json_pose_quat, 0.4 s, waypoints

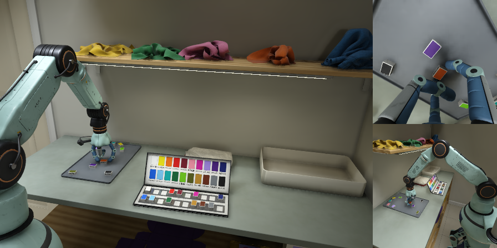R 538 26 842, -1 0 -100, 97 25 -1, 46, tips 0 28 102, 28 16 147, -28 16 147. Base. Camera -494 -592 1476, 91 20 -36, 22 -98 2
{"arm": {"position": [0.538, 0.026, 0.842], "rotation": [0.002, -0.613, -0.790, 0.003], "gripper": 0.046, "thumb": [0.000, 0.028, 0.102], "index": [0.028, 0.016, 0.147], "middle": [-0.028, 0.016, 0.147]}, "base": [0.000, 0.000, 0.000]}

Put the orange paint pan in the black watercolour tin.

{"arm": {"gripper": 0.033, "index": [0.019, 0.011, 0.147], "middle": [-0.019, 0.011, 0.146]}}
